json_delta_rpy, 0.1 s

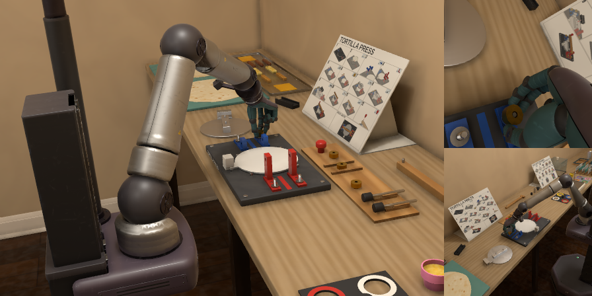R 475 484 49, 0 -1 -100, 72 69 -1, 23, tips 15 28 124, 24 66 125, 7 65 125, -10 40 65, -22 39 59. Base. Camera -16 -1067 682, 21 90 -39, 96 -26 -7

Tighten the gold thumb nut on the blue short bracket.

{"arm": {"position": {"x": -0.1, "y": 0.3, "z": -0.2}, "rotation": {"roll": 0.2, "pitch": -0.1, "yaw": -3.7}, "grip": 0.13, "thumb": {"thumb_x": 1.1, "thumb_y": 6.4, "thumb_z": -1.9}, "index": {"index_x": -1.0, "index_y": -6.4, "index_z": -0.9}, "middle": {"middle_x": 0.0, "middle_y": -2.8, "middle_z": -1.9}}}
